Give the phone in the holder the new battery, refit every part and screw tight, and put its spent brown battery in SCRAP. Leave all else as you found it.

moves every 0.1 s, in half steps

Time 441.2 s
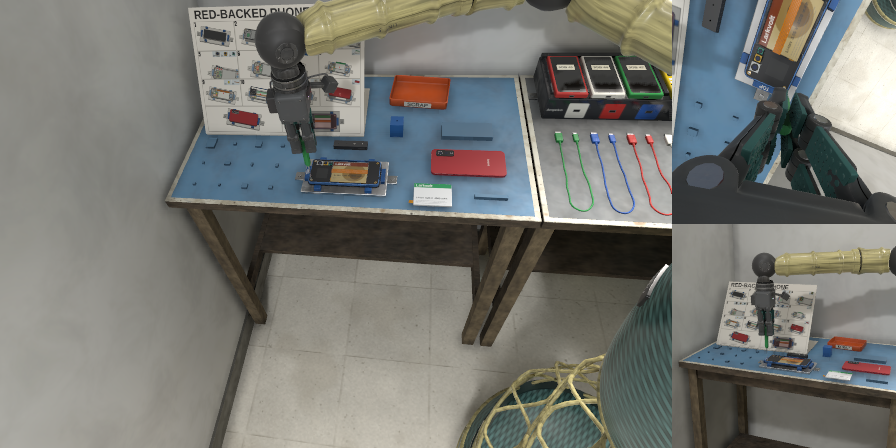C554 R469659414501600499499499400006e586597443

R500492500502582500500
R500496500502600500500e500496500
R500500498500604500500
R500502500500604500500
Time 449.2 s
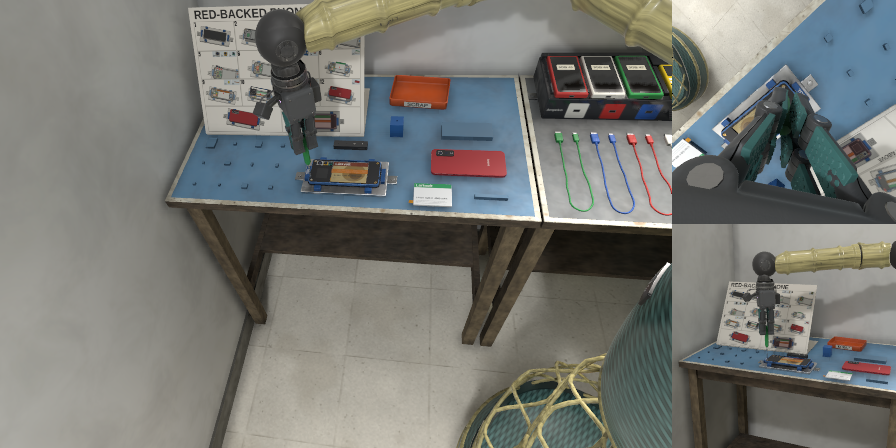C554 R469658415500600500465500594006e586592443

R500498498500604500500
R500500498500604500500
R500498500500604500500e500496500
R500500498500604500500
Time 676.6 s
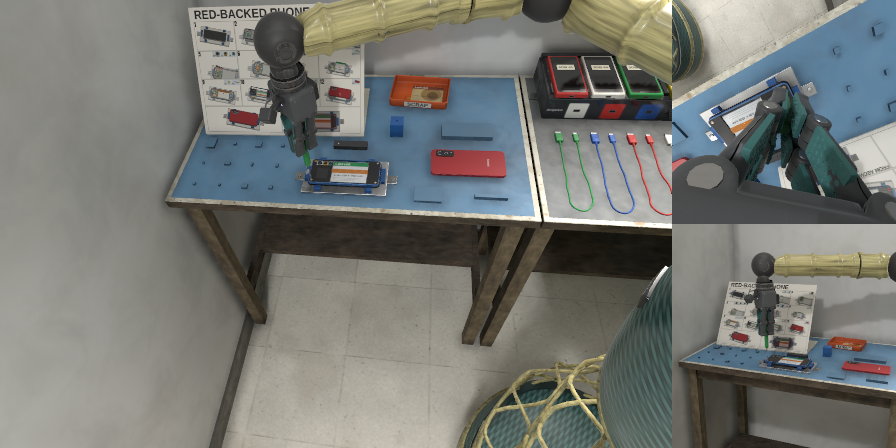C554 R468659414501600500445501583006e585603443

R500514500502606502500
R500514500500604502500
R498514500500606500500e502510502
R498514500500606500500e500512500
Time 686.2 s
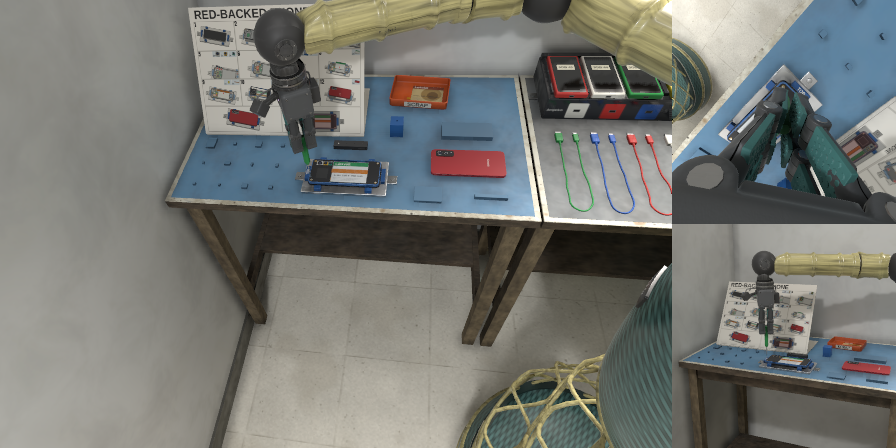C554 R468658414501600500456500590006e585603444

R500502498498396500500
R500498500498396500500
R500498500500396500500e498504500
R500500500500396500500
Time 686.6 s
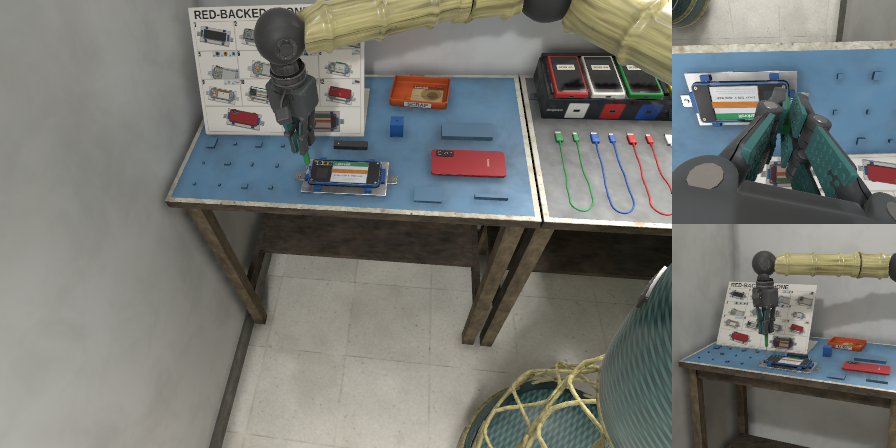C554 R468658414501600499410501543006e585603444

R500502498500396500500
R500498500500396500500
R500498498500396500500e498504500
R500498498500396500500
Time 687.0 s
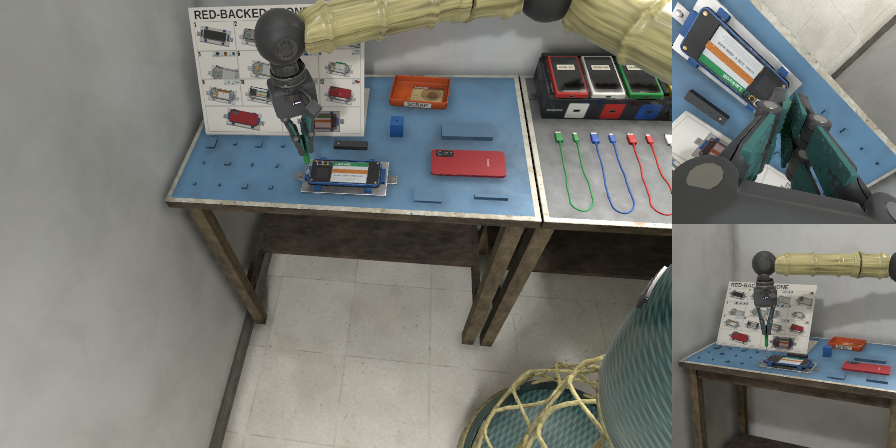C554 R468658414500600500409500459006e585603444

R500498500498396500500
R500492500498396500500e498500500
R500490498500396500500
R500492500500396500500
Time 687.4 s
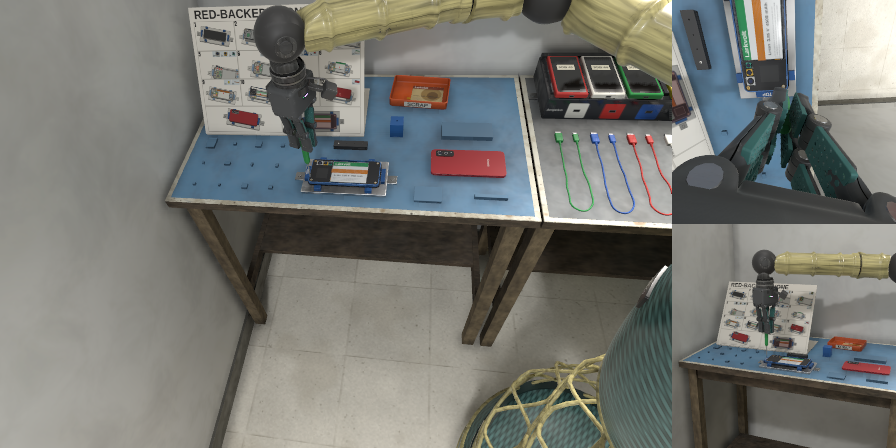C554 R469657414501600499455499411006e585603444

R500492500500414500500
R500496500500456500500
hold
R500500500500498500500
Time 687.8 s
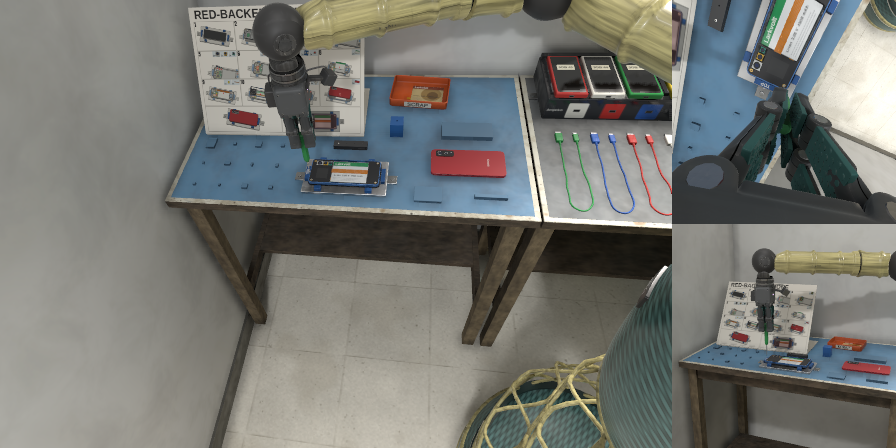C554 R469656414501600499502499400006e585602444

hold
hold
R500510498
R502518498
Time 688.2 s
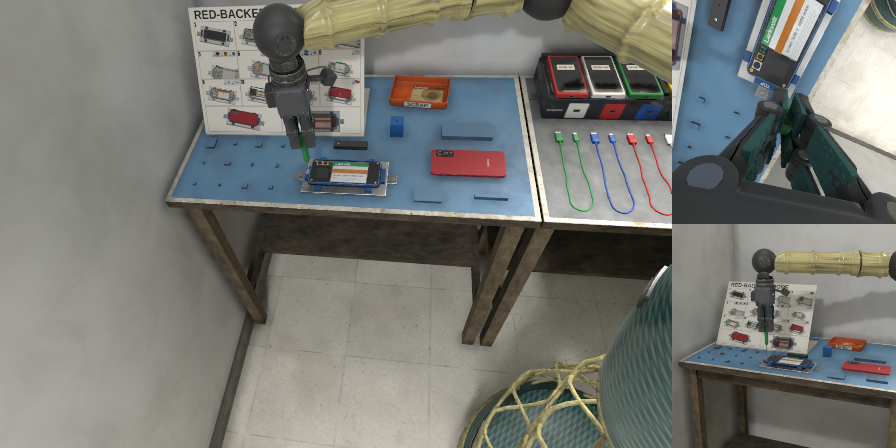C554 R469656414501600499503499400006e585602444

R502516498
hold
hold
hold
hold
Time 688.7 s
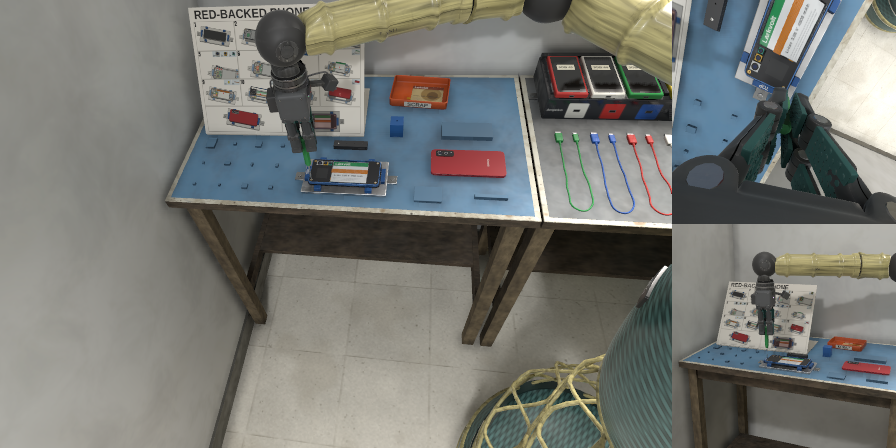C554 R469659414501600499502499400006e586603444

R500502500
R498508500
R498512500
R500510500
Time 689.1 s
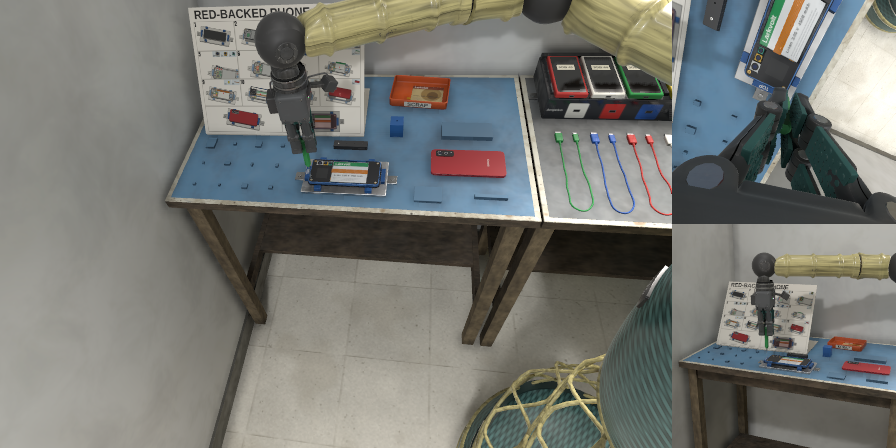C554 R469659414501600500502499400006e585603443

hold
hold
R500512500500542500500
R498514500500586500500
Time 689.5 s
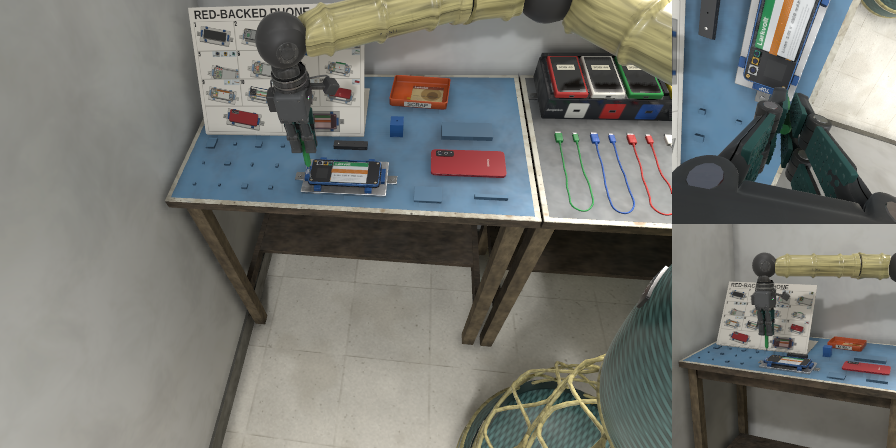C554 R469659414501600499482500402006e586603444

R498514500500604500500e498508500
R498514500500606500500e500510500
R500514500500606500500e502510502
R500514500500606500500e502512504
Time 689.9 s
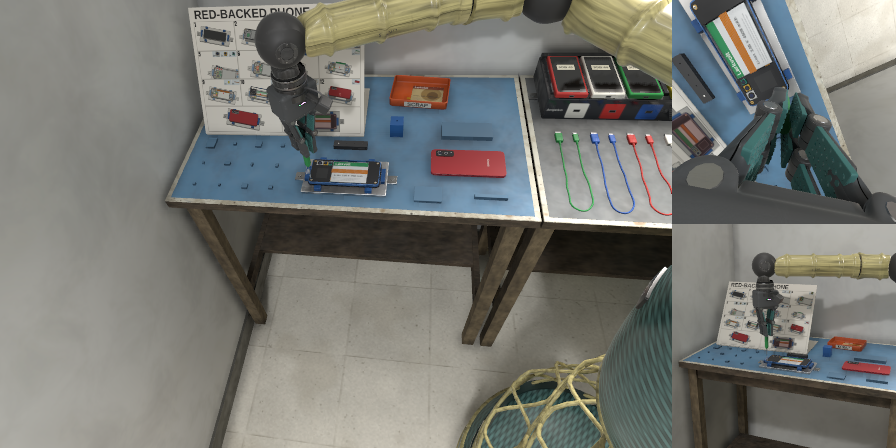C554 R469659414501600500418500442006e585603444

R500514500500604500500
R500514500500606500500
R500514500500606500500
R500514500500606500500
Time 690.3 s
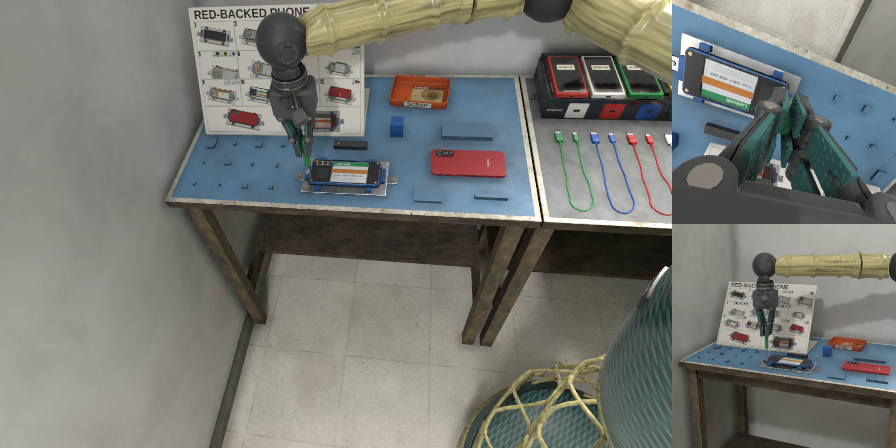C554 R469659414500600500401500516006e586603444

R500514500500604500500
R500514500500604498500
R498514500500606498500
R500514500500606498500
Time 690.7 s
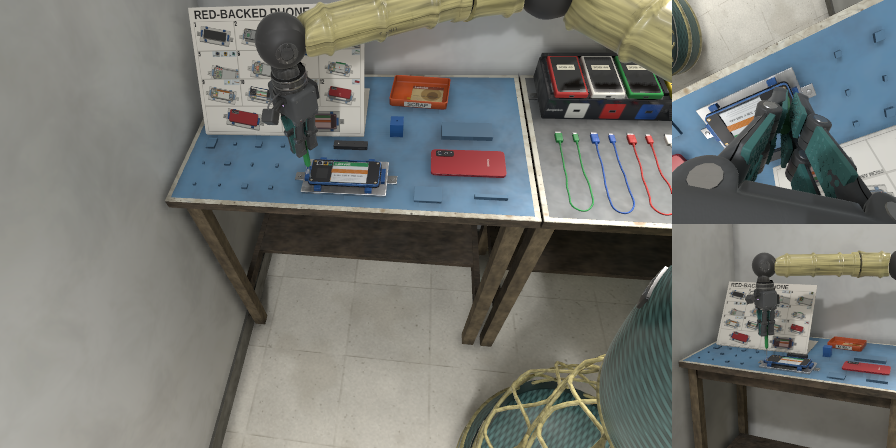C554 R468659414501600500440501580006e585601444

R500514500500606500500
R500514500500606500500
R500514500500606500500
R500514500500606500500
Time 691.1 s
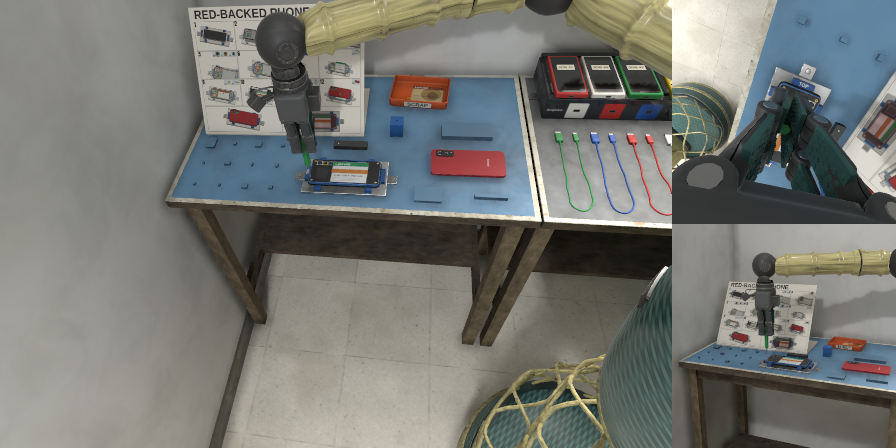C554 R469659414500600500514500599006e585599444

R500514500500606500500
R500514500500604500500
R500514500500604498500
R500514500500606498500
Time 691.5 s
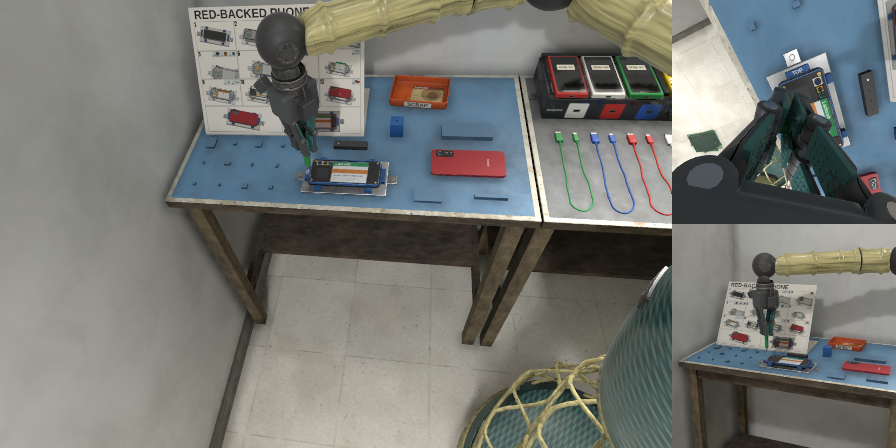C554 R469659414501600500579500562006e585597443

R500514500500606500500
R500514500500606500500
R500514500500606500500
R498514500500606498500
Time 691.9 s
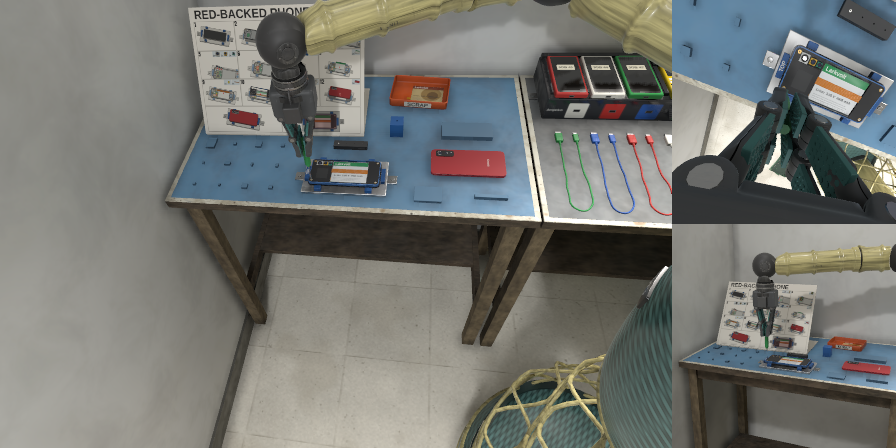C554 R469659414500600500600500498006e586595443

R498514500500606498500
R500508500500586500500
R500498500500546500500e503580506
R500490500500494500500
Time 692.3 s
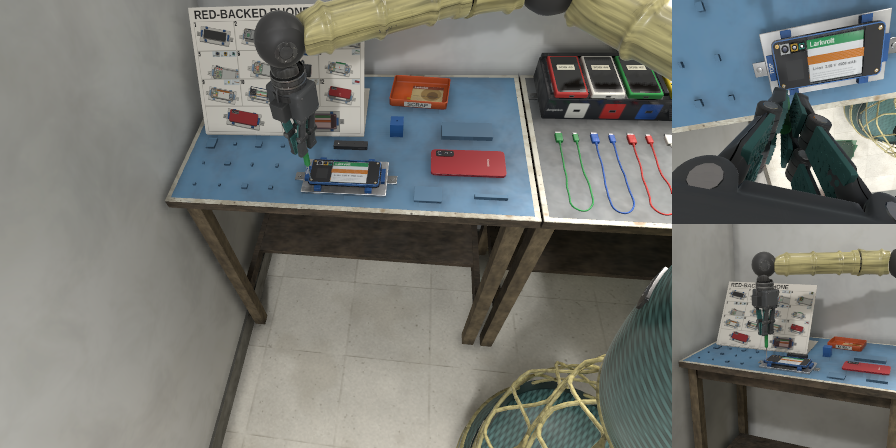C554 R469659414501600499583499445006e585599443

R502496502500442500500
R500490498500408500500e500498500
R500498496500398500500e500506500
R498502500500396500500
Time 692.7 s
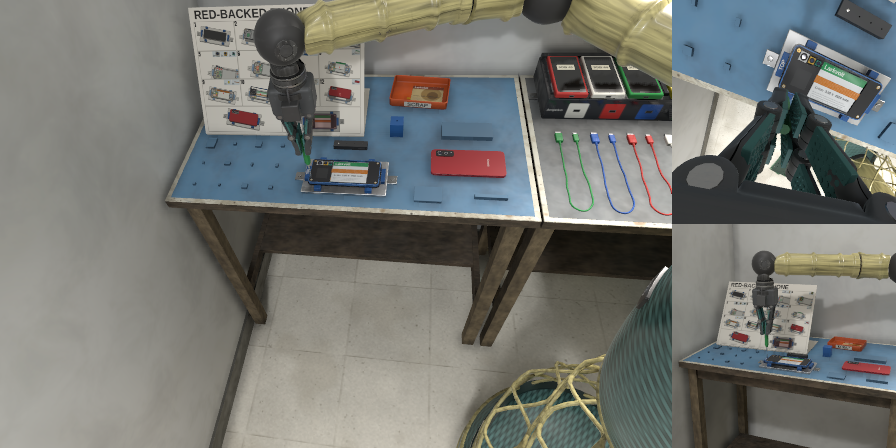C554 R469658414501600500600499507006e585603443

R500502502498396500500
R502498498498396500500
R500498498500396500500e502504502
R500500500500396500500
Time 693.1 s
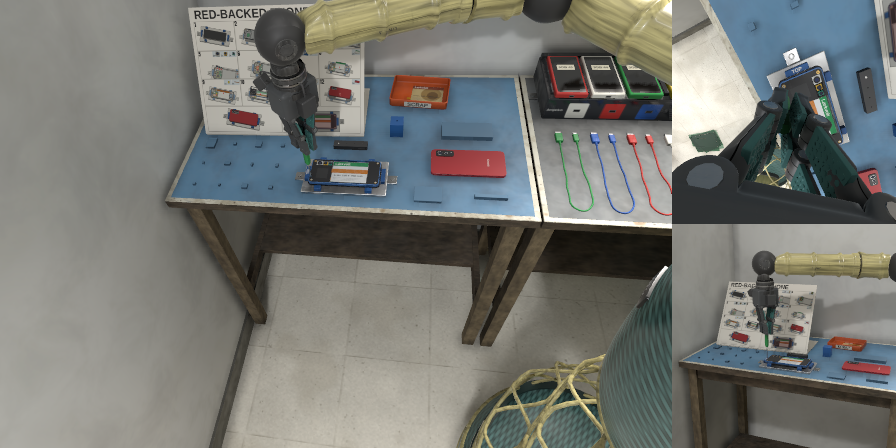C554 R469658414501600500573500568006e585603444

R500502500498396500500
R500500500498394500500e498502500
R500500498500396500500
R500500498500396500500
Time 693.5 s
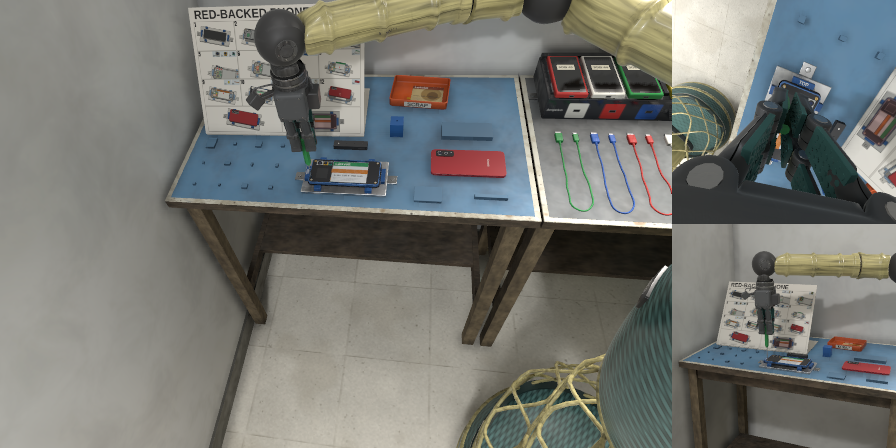C554 R469658414501600500495500600006e585603444

R500498500500394500500e502502502
R500500500498394500500
R500500500498396500500
R498498500500396500500
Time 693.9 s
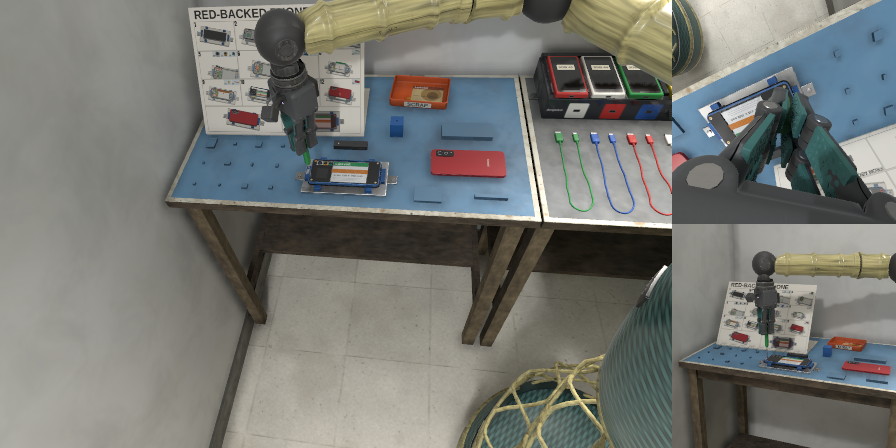C554 R469658414501600499426501568006e585603444

R500496498500396500500e500500500
R500492498500396500500
R500492500498396500500
R500490500498396500500e500498500
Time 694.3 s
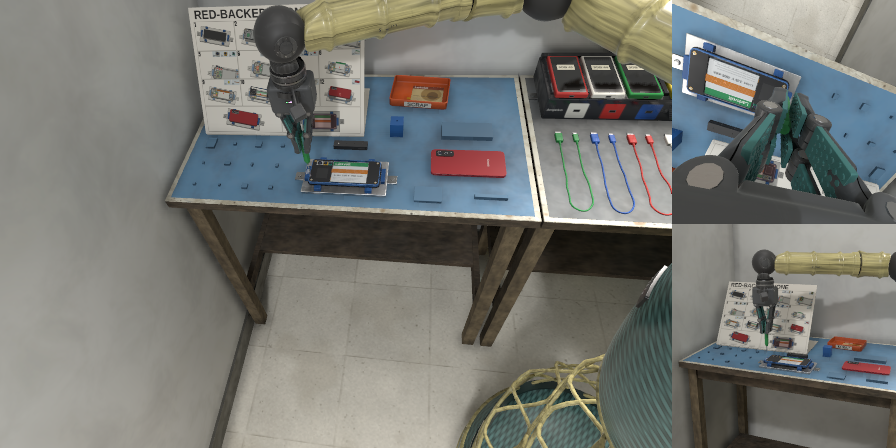C554 R469657414501600499400501497006e585602444

R500492500500414500500e500504500
R500496500500454500500e500504500
hold
hold
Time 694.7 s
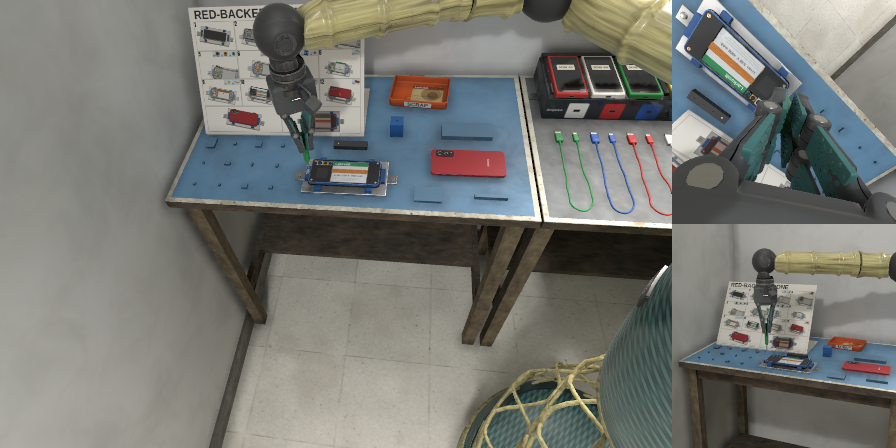C554 R469656414501600499406501467006e585603444

hold
R500510500
R498522500
R498526500
R500522500502506500500
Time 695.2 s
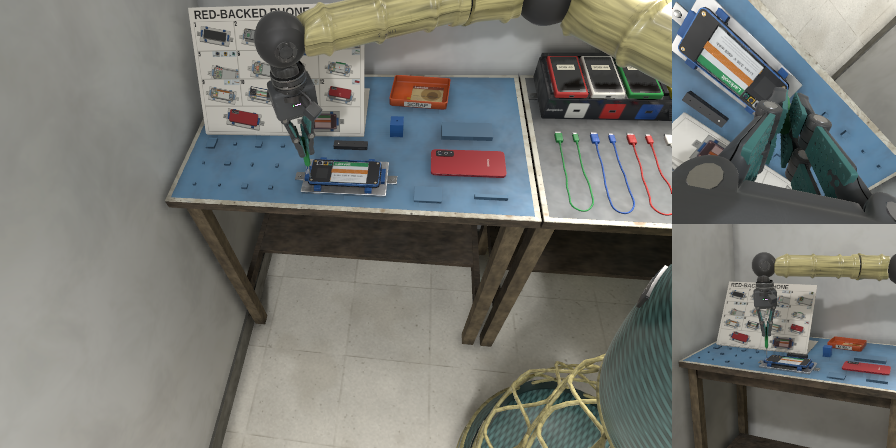C554 R468659414501600499405501467006e585604443

R500514498502542500500
R500516500500582500500
R500516502500602500500e502508502
R500516500500606500500e502514500
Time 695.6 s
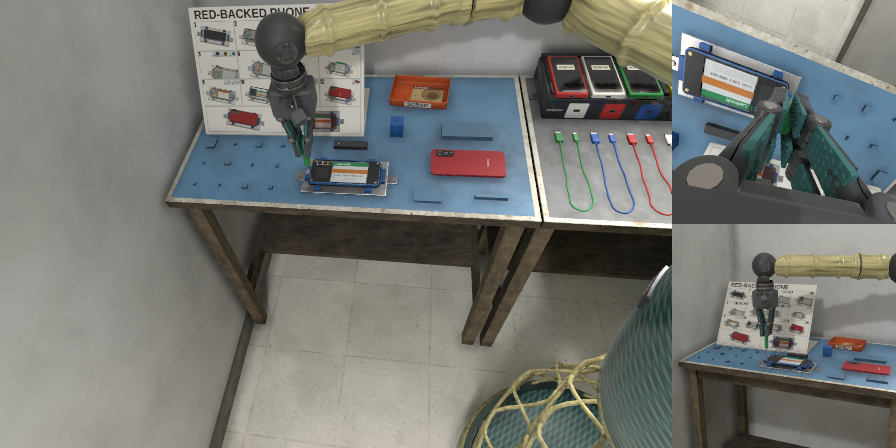C554 R468659414501600500400501506006e585604443

R500516500500606500500e502510502
R500516500500606500500
R500514500500606500500
R500514500500604500500
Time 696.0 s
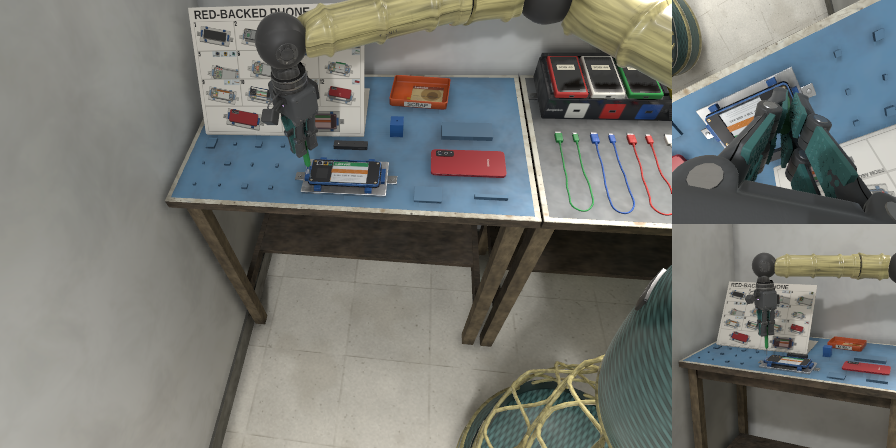C554 R469659414500600500441500581006e585603443

R500514500500604500500
R500514500500606500500
R500514500500606500500
R500514500500606500500
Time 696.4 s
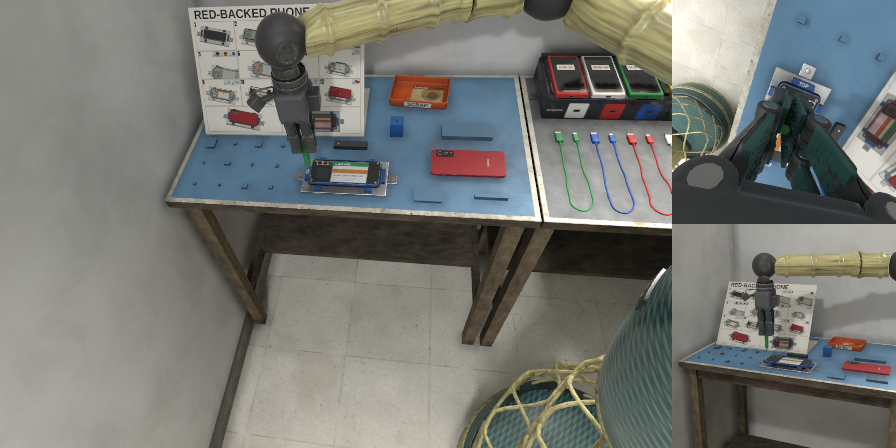C554 R469659414501600500504500600006e585602443

R500514500500606500500
R498514500500606500500
R498514500500606500500
R500514500500604500500
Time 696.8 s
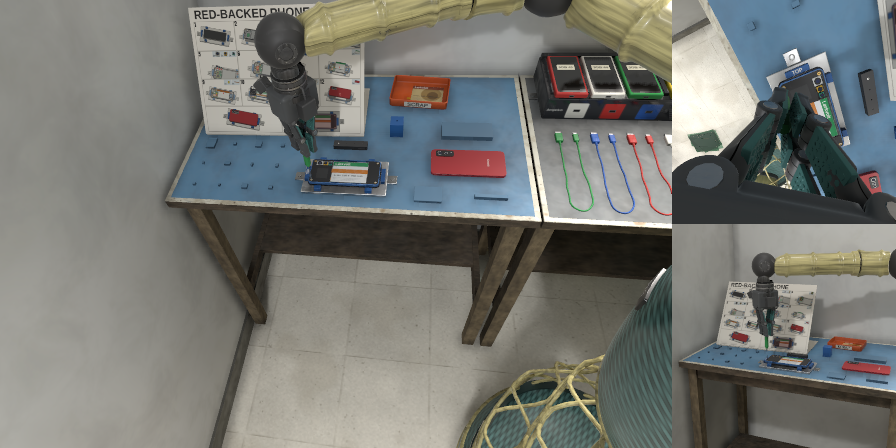C554 R469659414501600500579499561006e585600443

R500514500500604500500
R500514500500606500500
R498514500500606500500
R498514500502606500500
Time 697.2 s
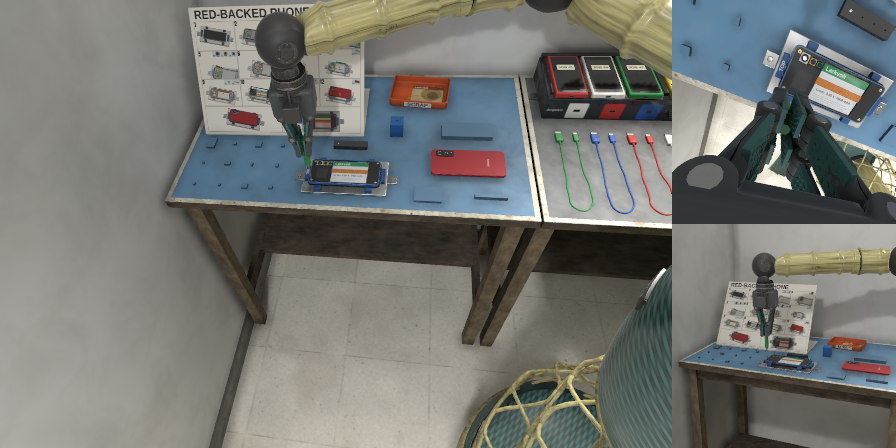C554 R469659414501600500599499489006e585598443

R500512500502600500500
R500502500500562500500
R500492500500516500500
R500490500500462500500e502568504
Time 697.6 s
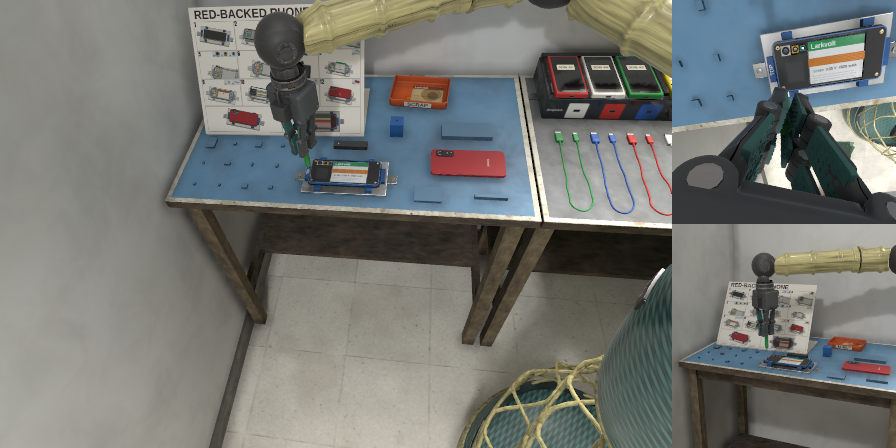C554 R469659414501600500585499447006e585596443

R500490498500418502500
R502500502500400500500
R500490500500396500500e498496500
R500490496500394500500e500500502
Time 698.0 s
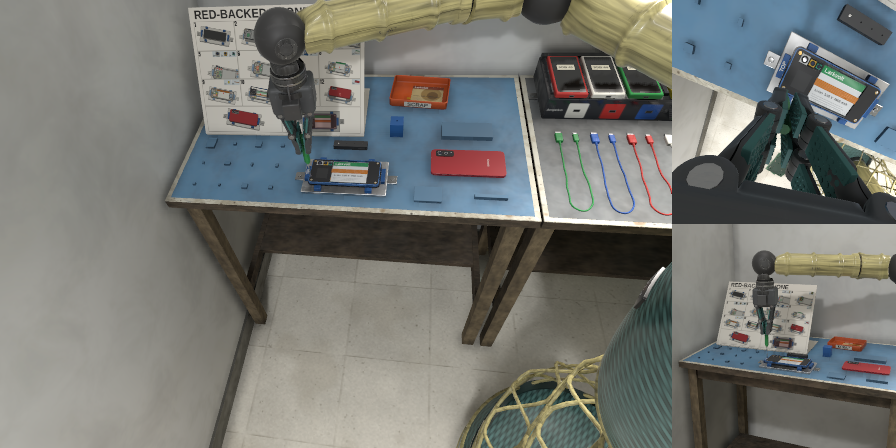C554 R469657414501600500599499511006e585604444

R500492498500396500500e500496500
R500496502500426500500e500498502
R500498500500468500500
hold
